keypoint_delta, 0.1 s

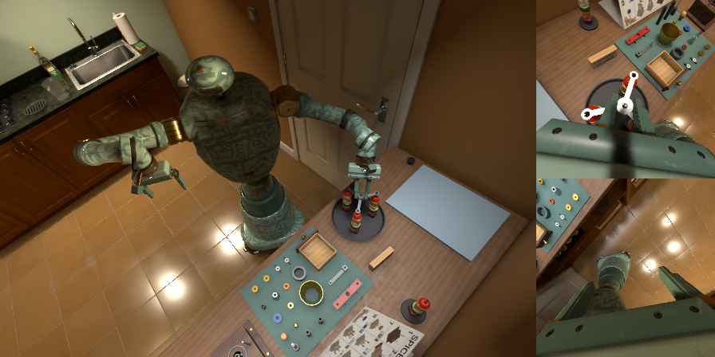R -484 700 509, 0 100 0, -99 0 -17, 110. L 186 924 547, -14 81 -58, -97 -1 23, 25. Base. Camera 1980, -15 80 58, 98 19 0

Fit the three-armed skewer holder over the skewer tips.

R500500500 L500503501504501499494500501 B500500500
